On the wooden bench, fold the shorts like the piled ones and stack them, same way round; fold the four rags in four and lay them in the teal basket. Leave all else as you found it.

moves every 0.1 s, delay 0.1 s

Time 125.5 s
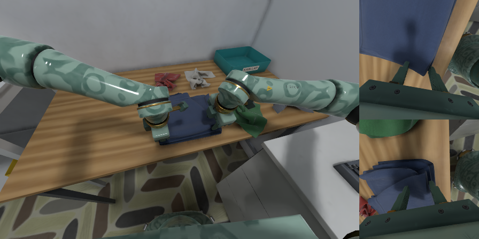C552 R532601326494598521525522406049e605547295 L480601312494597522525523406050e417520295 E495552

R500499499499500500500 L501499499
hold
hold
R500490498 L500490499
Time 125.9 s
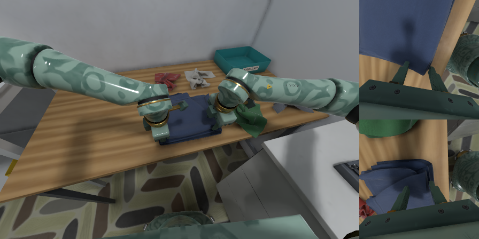C552 R532601326494598520525521406049e605546295 L480601312495598520525520405050e417520295 E495552

R500480498 L500480498
R501473499501498499500e499481502 L500473498501499500500
R501472500501495498503 L499471499501497500503
R501473502501491498500 L497473501501496499500
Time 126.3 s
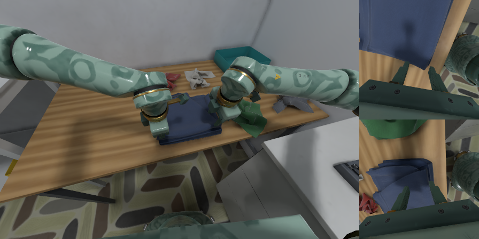C552 R532592326495598521528521406049e605542295 L480592311495598521526521406050e416516294 E495552

R500476505501487498504 L496476503501494499500
R501480509501486497500 L494479505501493499500
R502481512502486496500 L491481507501494499500
R503482516502486497500 L488483510501494499500
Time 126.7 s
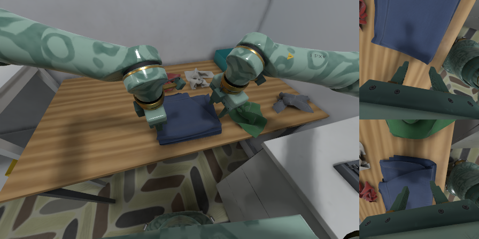C552 R533582329495598521546521414053e605535295 L478582313494597522535522409053e413510291 E495552

R504483519502485497503 L485484512501493499504
R504485523502485497500 L483485514502493499500
R504486526503486497500 L481486516502494499500
R505489529503486496500 L479488518501494499500
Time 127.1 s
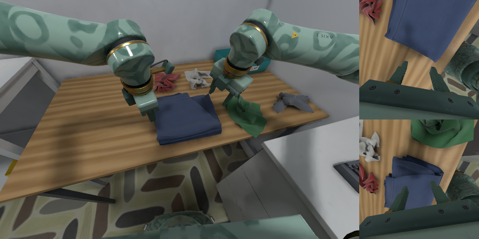C552 R534575338494597523565521427056e604530296 L471575319494597523544523413057e407507287 E495552

R506491532502485496500 L477490519501493499500
R506492536502485497500 L475493521502493499500
R506493536502486497503 L474495522502494499503
R505496532502489497500 L477496520501495499500
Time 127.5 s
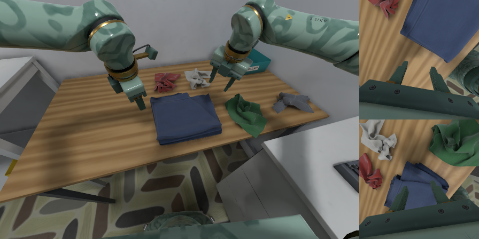C552 R537571354494597524582519446059e599526299 L459572329494597524554524419060e400507283 E495552

R504499523502493498500 L483498514501496500500
R503499512502496499500 L491499507
R501499503
hold
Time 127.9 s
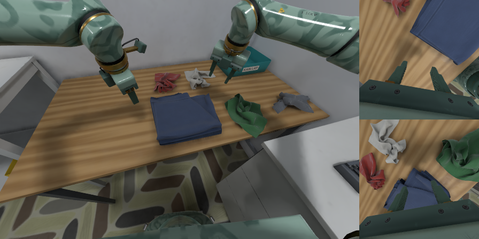C552 R538571361493597525586518452059e597526300 L455571333493597525557524421060e398508282 E495552

hold
hold
hold
L501499499
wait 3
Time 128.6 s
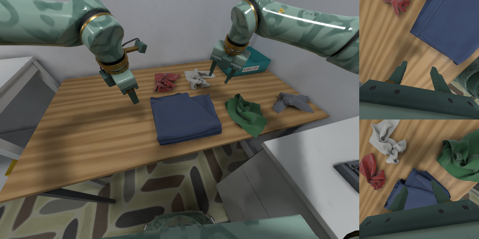C552 R538571361494597525586518452059e597526300 L455571333493597525557524421060e398507282 E495552

E492498
E473492
E453485
E447483
E461488
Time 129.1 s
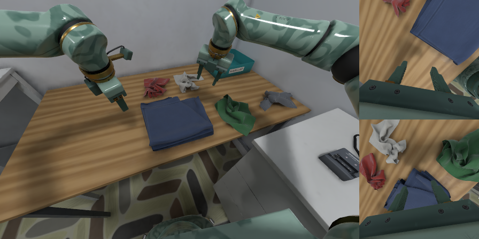C550 R522572364491597524591518463059e588527311 L443572326490597524566524429060e393508269 E488550

hold
hold
hold
hold
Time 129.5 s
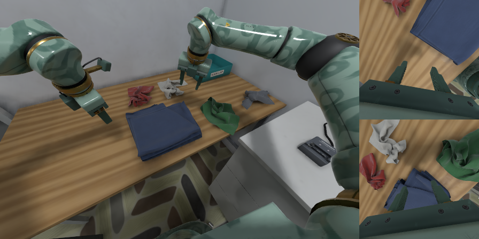C548 R508572365488597523594518473059e579527319 L433572320488597523573524436060e389509257 E482548

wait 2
B500500499
B502501492
B505503480
B509505465
B513506452
